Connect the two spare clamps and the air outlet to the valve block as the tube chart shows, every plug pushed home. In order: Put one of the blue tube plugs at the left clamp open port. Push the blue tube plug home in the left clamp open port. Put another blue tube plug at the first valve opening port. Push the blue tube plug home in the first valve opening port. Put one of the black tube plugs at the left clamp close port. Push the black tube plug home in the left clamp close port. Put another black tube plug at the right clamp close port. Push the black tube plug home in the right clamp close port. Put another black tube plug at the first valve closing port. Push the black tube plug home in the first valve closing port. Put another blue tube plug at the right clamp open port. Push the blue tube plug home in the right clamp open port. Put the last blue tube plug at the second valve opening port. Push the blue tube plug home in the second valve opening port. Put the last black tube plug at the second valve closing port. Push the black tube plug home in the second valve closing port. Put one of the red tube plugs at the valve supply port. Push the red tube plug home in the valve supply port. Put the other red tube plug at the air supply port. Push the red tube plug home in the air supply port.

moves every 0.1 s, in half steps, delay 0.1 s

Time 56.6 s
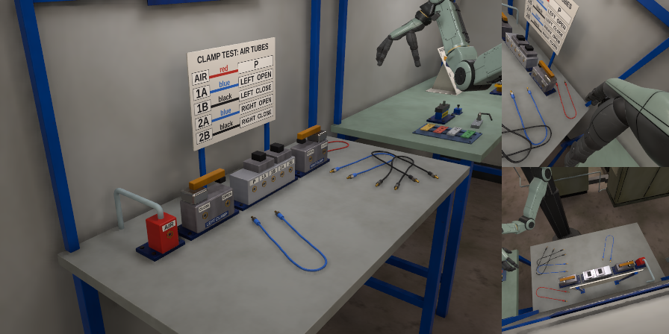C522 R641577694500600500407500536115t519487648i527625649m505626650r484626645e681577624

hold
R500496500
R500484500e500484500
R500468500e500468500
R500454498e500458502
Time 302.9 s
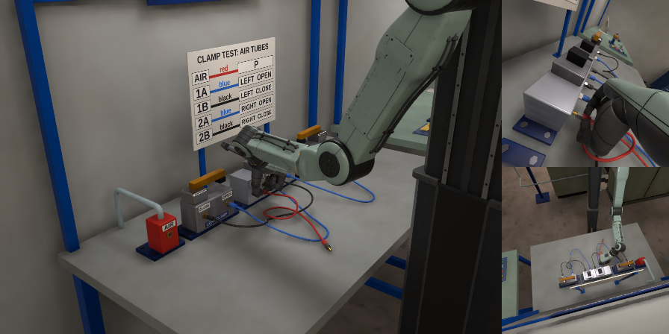C522 R507658580488599510569501572000t522542628i525568630m508554576r487551567e548590481

hold
hold
hold
hold
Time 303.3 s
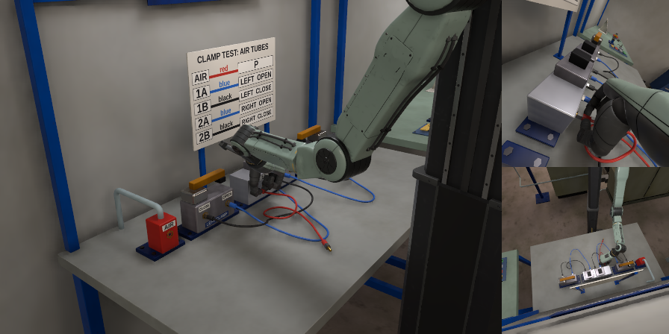C522 R506658580488599511570501571000t522542628i525568630m508554576r487551567e547589482

Rt502511495i502489494
R502502500t501504498i501496498
R507504495t500499500i501500500
R514506489502500502500i500501500
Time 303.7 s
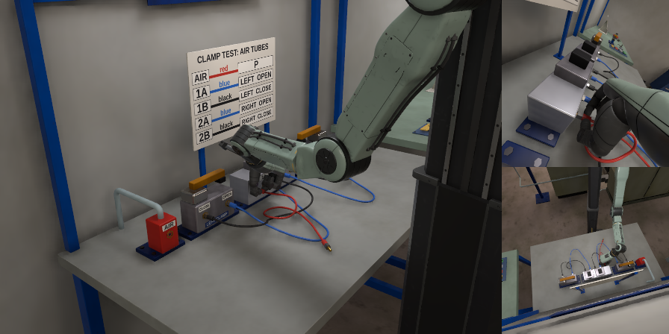C522 R506658580488599511570501572000t522542628i525568630m508554576r487551567e547589482

R520504485502502502500
R521504482502502500500t499500500i499501500
R513502490
R504500497i500502500m500499503r500499502
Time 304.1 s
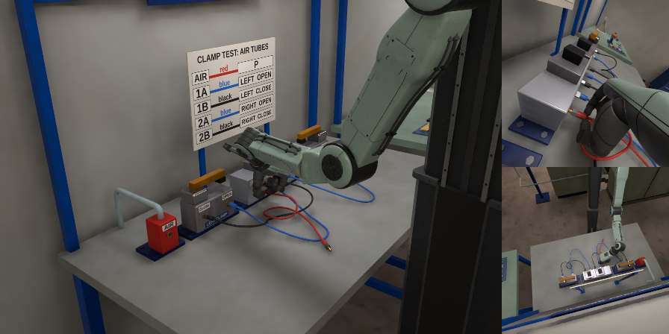C522 R510659578488598512570500571002t522540628i524570630m508554576r487551567e550592479

Rt501500500m500499507r500498506
Ri500502500m500500507r500499508
Rt501502501i500498500m499500511r500498510
R500500500t500505501i500495500
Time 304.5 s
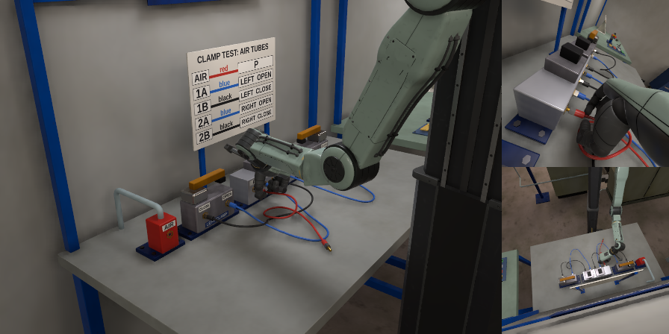C522 R510659578488598512570500571003t522540628i524572631m508553582r487550573e551592478

Rr500499504
Rt500504500i500495500
Rt500504500i500495500
Ri501495500
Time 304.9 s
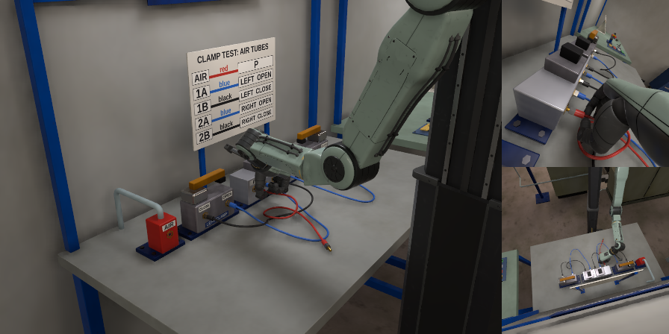C522 R510659578488598512570500571000t522545629i525567631m508553589r487548579e550592478

Rt501505499i501494499
Rt501505497i501495497
R498500500t502514492i502487492m500500497r500500497
Rt503521487i504480486m500500496r500500496
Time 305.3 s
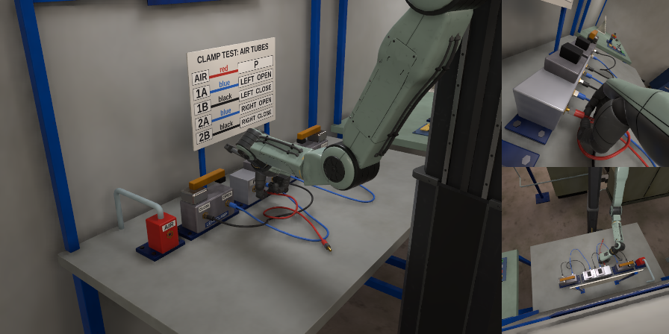C522 R510659578488598512570500571000t522545630i525566632m508553590r487548579e551592478

Rt503521487
Rt502517490i503483490m500500496r500500497
R496500503t502519490i503482489m500500496r500500497
R495498505t502517491i503483491r500500497
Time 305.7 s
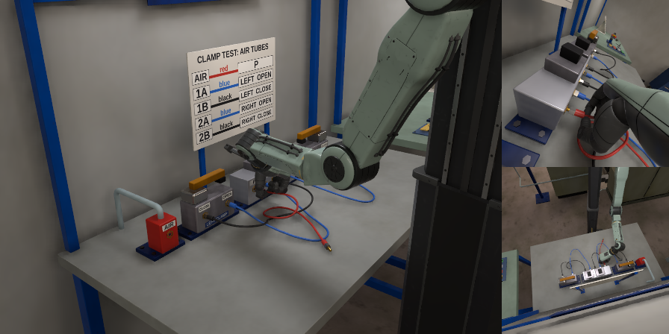C522 R510659578488598512571500571000t523546628i525565630m508553585r487548575e550592478

R491496508t502519490i503482489m501500496r500501497
R486496511t503521488i504480487r500501497
R482496513t503522487i504479486m500500496r500501497
R480494515m500500497r500501497
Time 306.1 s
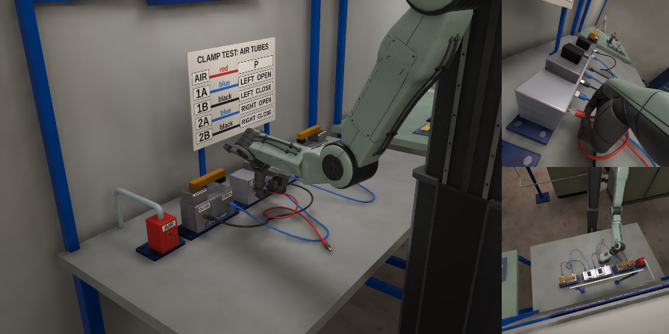C522 R509659578488599512571500571000t522547628i525565631m508553580r487549571e550591479

R478492516m500501497
R479494518m500501498r500501498
R481496519r500502499
hold
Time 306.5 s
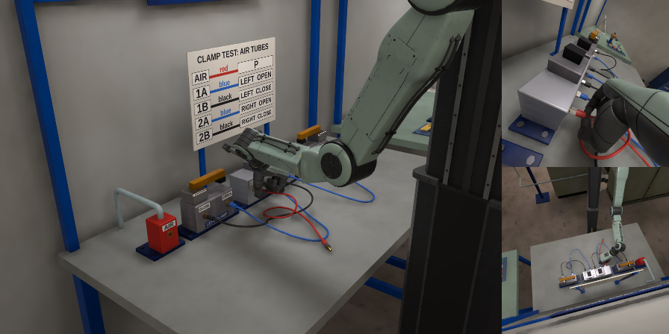C522 R509659578488599512571500571000t522547628i525565630m508554576r487550568e549591480

R486496514
hold
hold
R493494507
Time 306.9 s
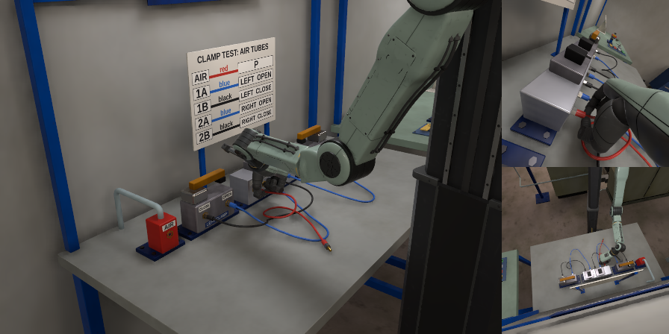C522 R508660579488598512571500571000t522547628i525565630m508554576r487552568e548590481

R498494502
R504496499500500500500
R508496497
R508496497
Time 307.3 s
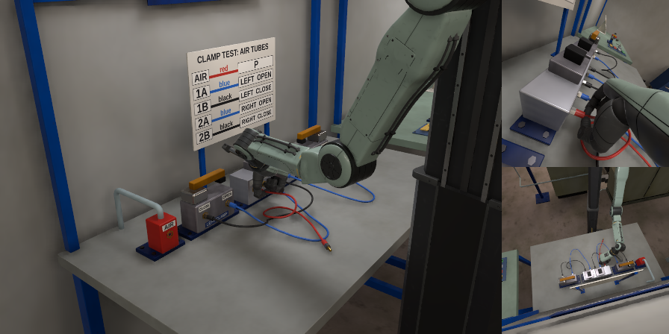C522 R508659579487598513571500571000t523547628i525565630m508554576r487552568e550591479

hold
R504498497
hold
Rt503521488i504480487
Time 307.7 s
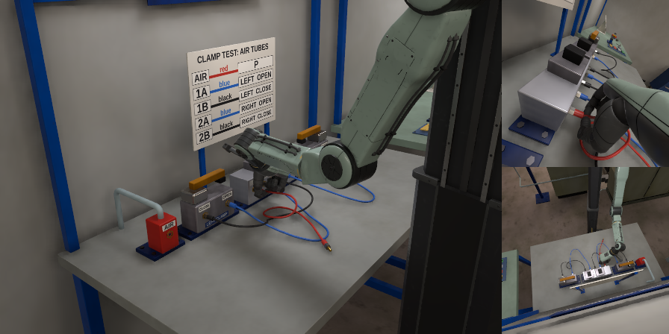C522 R509659578488598513571500571000t523547628i525565630m508554576r487552568e550591479

R502498500t502514492i503487492m500499503r500499502
R500498502t500500497i500501497m500500507r500497508
R502496500t500489502i499511500m500499510r500499508
R504492497t500488502i498513500m500499505r500497508
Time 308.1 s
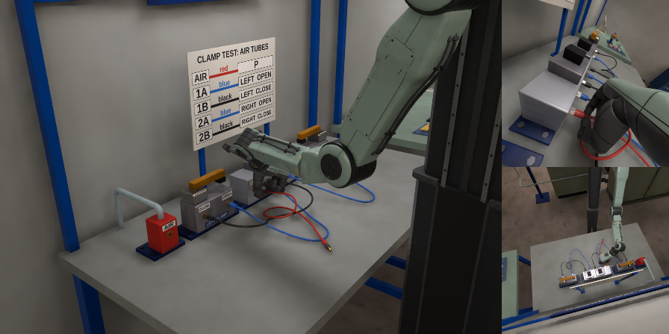C522 R509659579488598512571500571000t522545628i525566629m508553581r487550573e549591479

R506482497t500489501i498512502m500500503r500499506
R505474493500498500500t500496499i500504500m500500503
R501464482500492500500t500500499m500500505
R496462466500486500500i500499500
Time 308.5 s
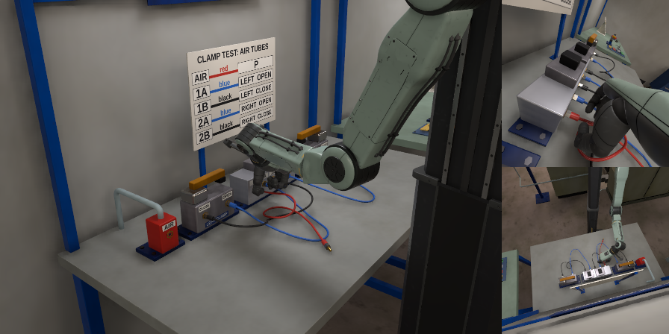C522 R509654577487598513570500572012t522534629i523578630m508553587r487549580e551592478

R487468445500476500500
R480478428500468500500
R474490419498464498500
R472496415498464498500
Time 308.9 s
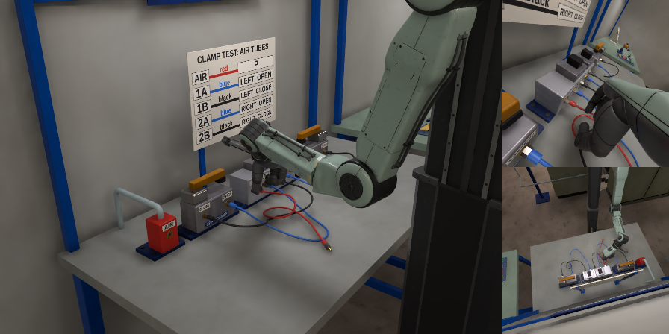C522 R506648564485598510554499584011t522535629i523578630m508552590r487549580e557597467

R470498416500464500500
R468500416498462500500
R470500418498462500500
R470498418498464500500
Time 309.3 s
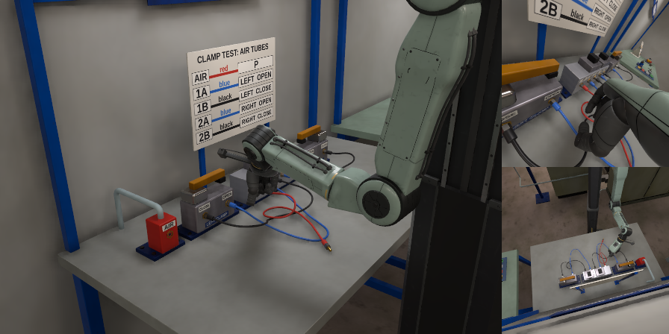C522 R499647546484599505529499596011t522535629i523578630m508552590r487549580e565600455

R470498416498464500500
R470498416498462500500
R468498416500462500500
R468498416500464500500
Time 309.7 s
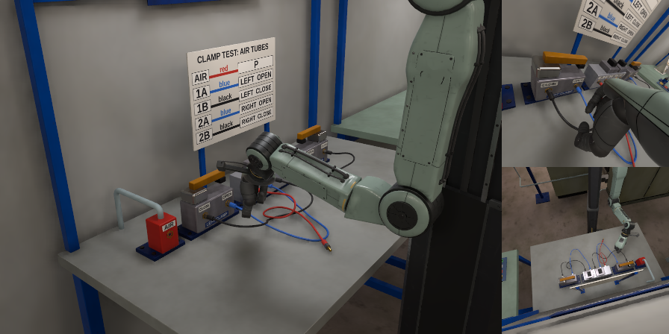C522 R493646527484599501501499600011t522535629i523578630m508552590r487549580e574601446

R470500416498464500500
R470500416498462500500
R468498416498462500500
R468498418498464500500
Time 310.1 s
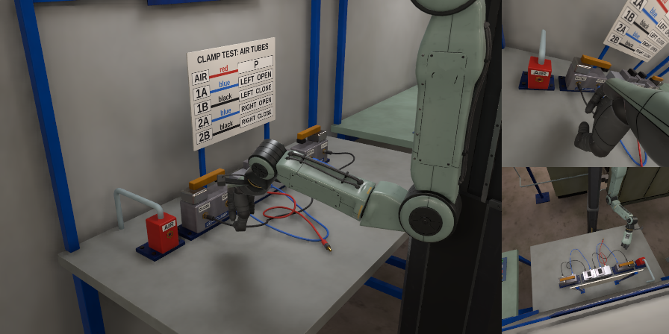C522 R486646508485599497473499596011t522535629i523578630m508552590r487549580e581601441

R471500422498466500500
R474500427498468500500
R478500439498472500500
R482500454498478500500
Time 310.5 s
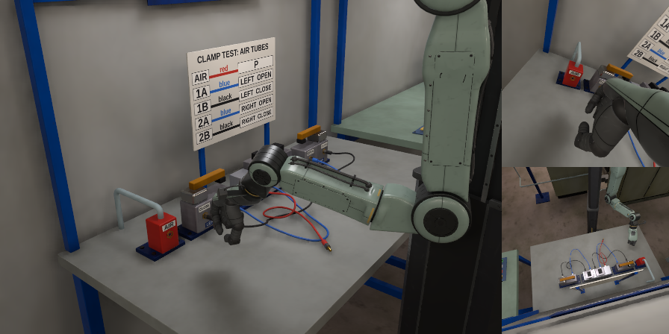C522 R480645492487599494450499587011t522535629i523578630m508552590r487549580e586601440

R489500473
R496500490498496500500
hold
hold
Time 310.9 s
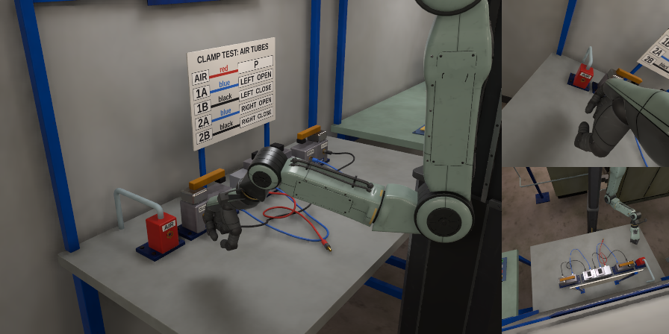C522 R478645487488599492444499583011t522535629i523578630m508552590r487549580e587601440

B499500499
B492500491
B481500477
R503500506 B472501468
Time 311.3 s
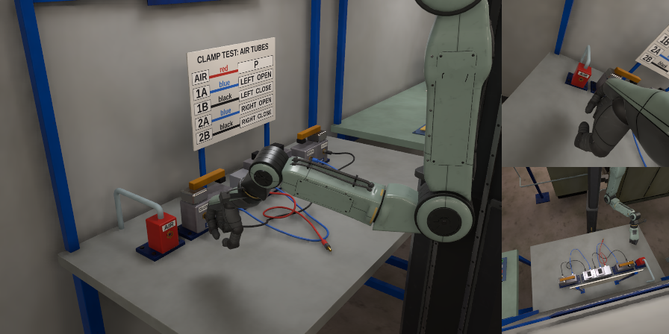C522 R480646490488599493446500584011t522535629i523578630m508552590r487549580e588601441

R507498507 B472501468
B480500479
hold
hold
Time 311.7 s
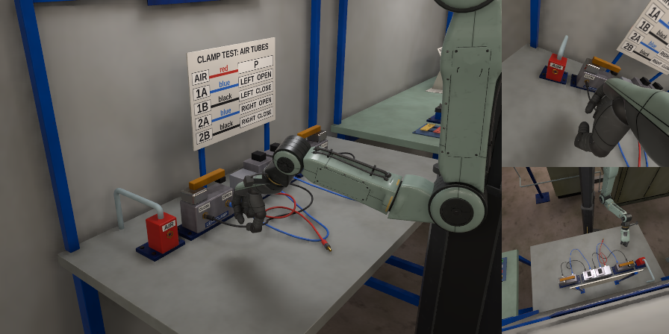C522 R494645506486599493452500588011t522535629i523578630m508552590r487549580e596601447

hold
hold
hold
hold
